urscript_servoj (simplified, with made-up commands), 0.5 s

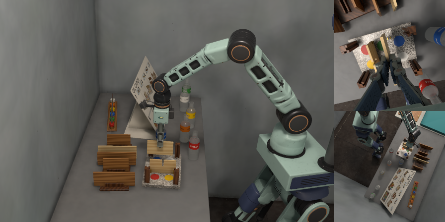R joints 8 36 -21 99 17 49 -21, 495 -210 143, 0 0 -100, -27 -96 0, 5. Torso joints 380. Base. Camera 805 1112 1110, -21 -83 -51, -97 22 4
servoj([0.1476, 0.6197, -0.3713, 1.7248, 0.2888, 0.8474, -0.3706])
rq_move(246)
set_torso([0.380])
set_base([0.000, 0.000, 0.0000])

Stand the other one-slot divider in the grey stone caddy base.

servoj([0.1668, 0.6330, -0.3623, 1.7838, 0.2974, 0.7828, -0.3977])
rq_move(255)
